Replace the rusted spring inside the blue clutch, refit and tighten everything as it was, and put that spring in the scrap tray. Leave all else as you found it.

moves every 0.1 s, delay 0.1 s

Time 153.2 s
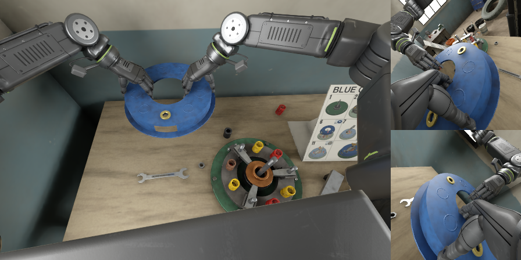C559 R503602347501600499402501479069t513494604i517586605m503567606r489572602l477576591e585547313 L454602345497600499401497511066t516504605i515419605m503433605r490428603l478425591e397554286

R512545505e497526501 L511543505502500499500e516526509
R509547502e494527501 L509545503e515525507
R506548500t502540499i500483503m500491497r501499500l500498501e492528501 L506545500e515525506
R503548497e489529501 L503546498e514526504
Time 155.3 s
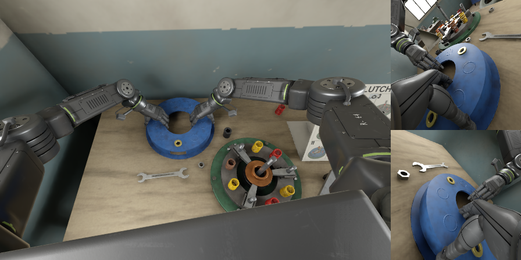C559 R506650351500600500402500479074t514491604i516587605m503569606r490572602l479576591e577572313 L458649348497600500401497511073t515509604i515415605m503431606r490427603l478424591e411577289

R501488498t500499500m500502500r500503500l499503499e502492502 L499488497t500499500i501500500m500498499r500498500l500497499
R501480498t500497499i501501499m500507499r500508500l499508497 L499480497t499501499i501497499m500493499r500491500l499493497
R501472498t499498499i502503499m500514498r500514500l499508496 L498472498501499500500t498503499i502496499m500486499r500485499l499491496e490485501
R505464495501502500500t499499500m501517498r500511500l499507497 L492462500501494499500t498502499m501483498r500488499e483479499
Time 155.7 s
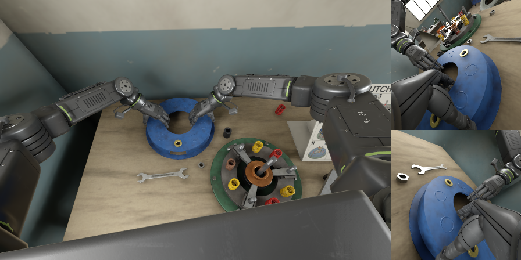C559 R506644350500600500402500479080t514489603i516585606m503579605r490582603l478582589e579568313 L458644348497600501401497511079t515509604i516413604m503420605r490417603l478419589e408574289

R508459493500505500500r500507499l499506497 L487455503500488499500t498502500m500487499r500493499l499494497
R512453492500508500500m500505500r500504499 L480448506499481499500i501499500m500496500r500498500l499496498
R514447490499509500500m500499500e528467491 L477444508499478499500
R515443489499510500500r500501500e529465488 L476444508500477498500m500502501
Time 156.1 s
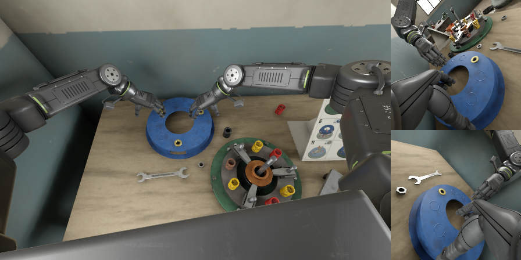C559 R510629349500600501401500486080t513489603i517586605m503591605r490590602l477588586e588559311 L452628350498600500400498493081t513511603i518410604m503409605r489410602l477412586e399565286

R515443489499509500500e525466488 L477448506500479498500
R514448490499509500500m500499501 L481456505500482499500
R513455491499508500500 L485466504500486499500
R510464492499506500500 L491479503
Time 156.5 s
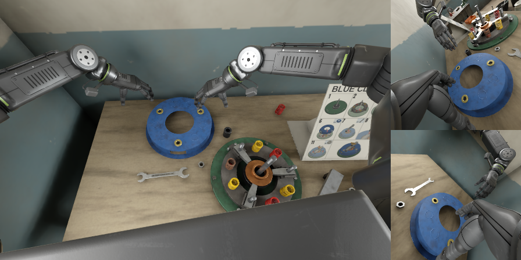C558 R515611346500600500400500497080t513489603i517586605m503590605r490590602l477588586e596548307 L445612353500600500404500471081t513511603i518411604m503410605r489410602l477412586e392557282

R508472494500505500500 L496490501
R505482496 L499496499500499500500
hold
hold
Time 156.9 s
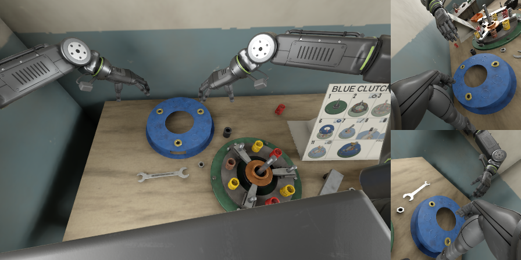C558 R517604344500600501400500502080t513489603i517586605m503590606r490590602l477588586e600545304 L444610353500600500405500468081t513511603i518411604m503410605r489410602l477412586e391556281

hold
hold
hold
hold
R499499499 L501499499
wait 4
